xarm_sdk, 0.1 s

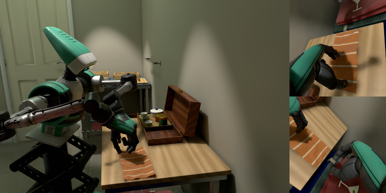R 464 -413 144, 0 0 -100, 90 44 0, 20, tips 15 29 124, 24 64 125, 6 64 125, -10 40 66, -21 40 60. L 425 -206 70, 0 1 -100, -78 62 0, 70, tips 15 -4 124, 24 -89 126, 6 -89 125, -10 -41 66, -22 -39 59. Base. Camera 642 -1217 547, -12 96 -24, 99 11 -3
right.set_servo_cartesian([464.2, -412.9, 143.6, -179.9, -0.2, 116.0])
right.set_gripper_position(177)
right.move_thumb(15.0, 29.2, 124.2)
right.move_index(23.7, 64.0, 125.4)
right.move_middle(6.1, 64.2, 125.5)
right.move_ring(-9.9, 40.1, 66.4)
right.move_little(-21.1, 39.5, 59.6)
left.set_servo_cartesian([425.1, -206.1, 70.0, 179.7, 0.3, -128.7])
left.set_gripper_position(618)
left.move_thumb(15.2, -4.3, 124.3)
left.move_index(23.5, -89.1, 125.5)
left.move_middle(6.3, -89.1, 125.3)
left.move_ring(-10.0, -40.5, 65.7)
left.move_little(-21.5, -39.2, 59.3)
base.move(0.0, 0.0, 0.0)

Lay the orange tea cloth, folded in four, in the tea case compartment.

right.set_servo_cartesian([465.8, -429.8, 149.1, -179.9, -0.2, 106.5])
right.set_gripper_position(182)
right.move_thumb(15.0, 29.0, 124.5)
right.move_index(23.7, 64.1, 125.4)
right.move_middle(6.3, 64.4, 125.9)
right.move_ring(-10.0, 40.2, 65.7)
right.move_little(-20.8, 39.5, 59.7)
left.set_servo_cartesian([440.7, -220.6, 67.7, 180.3, 0.2, -139.7])
left.set_gripper_position(614)
left.move_index(23.5, -89.5, 125.5)
left.move_ring(-10.0, -40.5, 65.5)
left.move_little(-20.9, -39.3, 58.9)
base.move(0.0, 0.1, 0.0)
